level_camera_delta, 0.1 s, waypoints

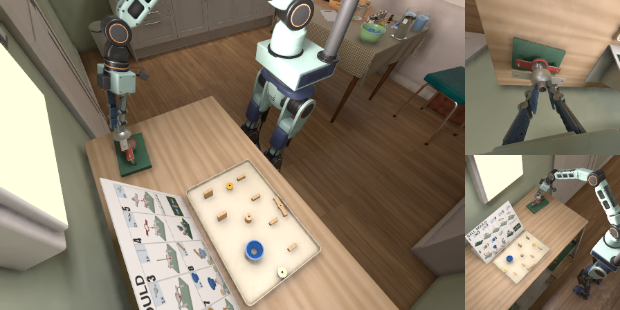R -369 529 510, -24 91 -35, 82 -1 -57, 23. Base. Camera 695, 2 80 60, 100 -3 0

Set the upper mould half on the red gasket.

R500528499500500500477 B500500500
